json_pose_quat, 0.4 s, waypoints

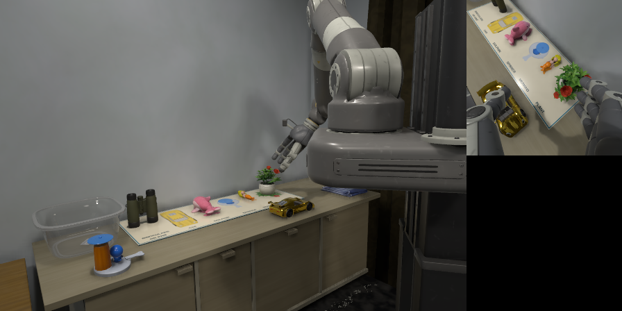R 316 -565 159, 59 11 -80, 20 -98 1, 130, tips 0 -78 176, 30 76 178, 0 76 178, -30 76 178. Base. Camera 118 734 421, 29 -94 -17, -96 -29 -4
{"arm": {"position": [0.316, -0.565, 0.159], "rotation": [0.028, -0.944, -0.095, -0.315], "gripper": 0.130, "thumb": [0.000, -0.078, 0.176], "index": [0.030, 0.076, 0.178], "middle": [0.000, 0.076, 0.178], "ring": [-0.030, 0.076, 0.178]}, "base": [0.000, 0.000, 0.000]}

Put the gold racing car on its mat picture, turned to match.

{"arm": {"position": [0.271, -0.507, 0.152], "rotation": [0.091, -0.909, -0.305, -0.267], "gripper": 0.131, "ring": [-0.030, 0.075, 0.178]}}
